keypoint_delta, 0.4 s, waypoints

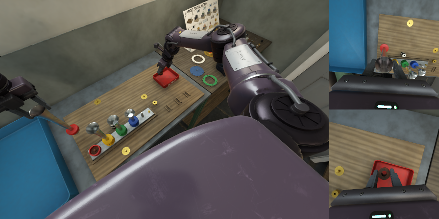R -28 602 658, -33 93 18, 48 0 88, 33. L -453 389 217, 0 100 0, 74 0 67, 49. Camera 704, 0 87 50, 100 0 0

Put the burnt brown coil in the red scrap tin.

R499542499516500529484500470 L499500499494499494508499507
